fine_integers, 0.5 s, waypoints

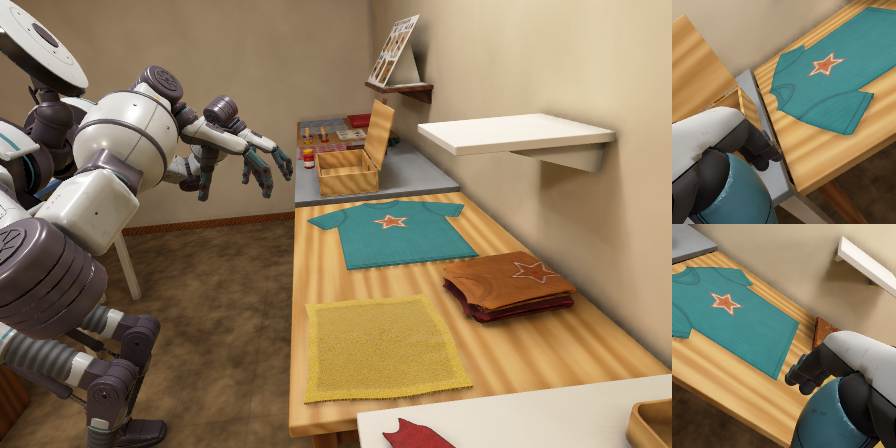R 584 -140 222, 0 0 -100, 100 0 0, 119, tips 21 -14 152, 30 130 154, 6 130 155. L 609 291 125, 0 0 -100, -100 0 0, 119, tips 22 14 152, 30 -130 154, 6 -130 154. Base. Camera 763 -1008 493, 5 92 -40, 99 -8 -7
58426,-14017,22209,22218,22205,-19,11900,2126,-1358,15191,2995,12959,15360,574,13026,15451,60858,29094,12478,22205,-22208,19,11900,2152,1364,15191,2989,-12964,15358,579,-13014,15448,0,0,0

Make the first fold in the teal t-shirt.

61190,-14082,21082,22223,22215,-17,9794,2141,43,15280,2985,11600,15469,577,11563,15446,63178,28459,12412,22210,-22211,11,9794,2169,-38,15281,2979,-11602,15467,583,-11551,15443,0,0,0
